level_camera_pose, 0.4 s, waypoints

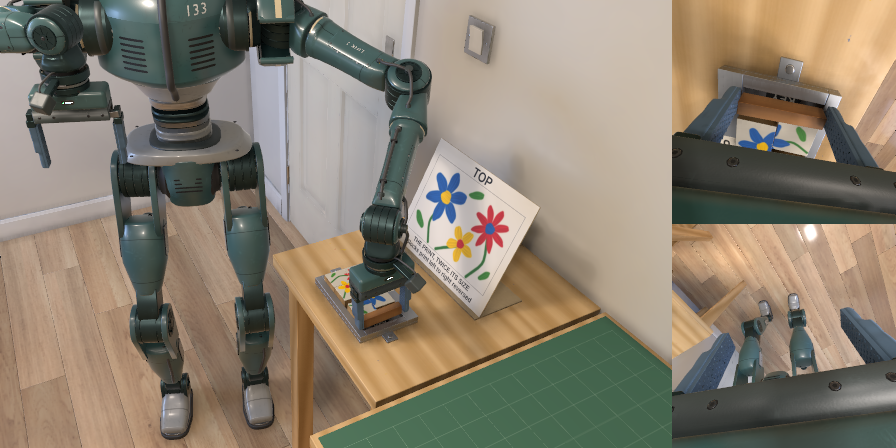R -397 518 908, 0 100 0, -99 0 -16, 110. L 109 825 880, 7 100 3, -89 8 -44, 86. Base. Camera 1666, 2 58 82, 100 -3 0
R401630477500600500401500484110 L527706470507600503411508456086 B500500500

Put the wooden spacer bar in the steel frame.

L527709472501600499410500456073
